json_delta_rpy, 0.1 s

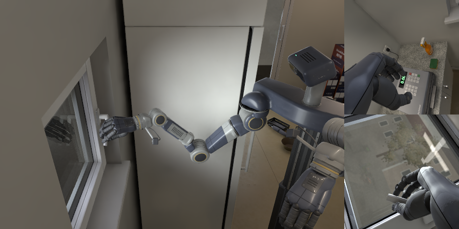R 666 -515 1430, 65 -52 -55, 73 23 65, 7, tips 16 29 125, 27 52 123, 5 50 123, -13 52 122, -27 54 109. L 532 206 1521, 0 0 -100, -100 0 0, 37, tips 15 -21 124, 21 -72 125, 4 -73 125, -12 -74 122, -28 -76 109. Camera 1047 357 2081, -56 -66 -51, -76 65 0

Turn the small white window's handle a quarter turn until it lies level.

{"right": {"position": {"x": 2.3, "y": 2.5, "z": 6.2}, "rotation": {"roll": 3.0, "pitch": -2.7, "yaw": -0.1}, "grip": 0.00}, "left": {"position": {"x": 0.2, "y": 0.3, "z": -0.1}, "grip": 0.39}}
